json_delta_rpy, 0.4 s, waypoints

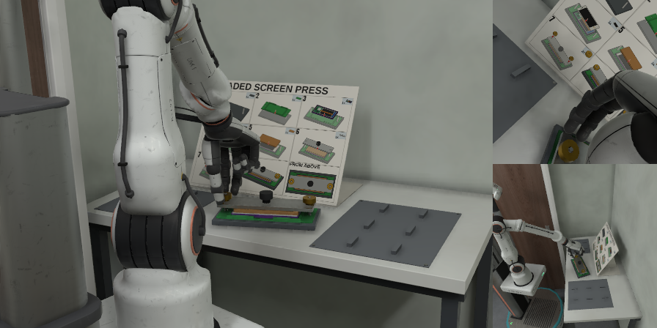R 471 273 64, 1 0 -100, 91 42 1, 45, tips 21 34 177, 33 99 178, 9 100 178, -14 57 94, -30 56 85. Base. Camera -497 -710 519, 70 66 -27, 68 -73 -3

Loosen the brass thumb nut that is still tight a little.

{"arm": {"position": {"x": -0.1, "y": 0.0, "z": 0.1}, "grip": 0.25, "thumb": {"thumb_x": 0.0, "thumb_y": 5.0, "thumb_z": 0.0}, "index": {"index_x": 0.0, "index_y": -5.0, "index_z": 0.0}, "middle": {"middle_x": 0.0, "middle_y": -6.0, "middle_z": -1.0}, "ring": {"ring_x": 0.0, "ring_y": 0.0, "ring_z": -0.5}, "little": {"little_x": 0.8, "little_y": -0.1, "little_z": 0.0}}}
